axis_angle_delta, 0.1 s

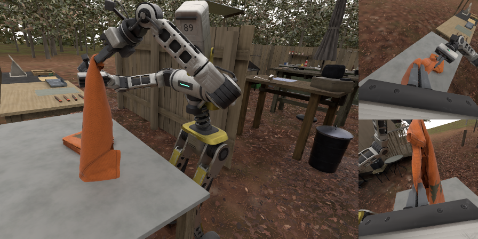R 521 -32 1163, 3 96 -29, 100 -3 0, 3. L 546 110 1295, 46 -67 -58, -83 -56 0, 4. Base. Camera 733 772 1347, -57 -74 -35, -80 60 6

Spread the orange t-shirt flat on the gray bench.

right position: -0.2 -1.2 2.0; rotation: -0.99 -0.03 0.13 3.7; gripper: 0.0
left position: -0.4 0.5 0.1; rotation: -0.03 -0.04 -1.00 2.0; gripper: 0.5
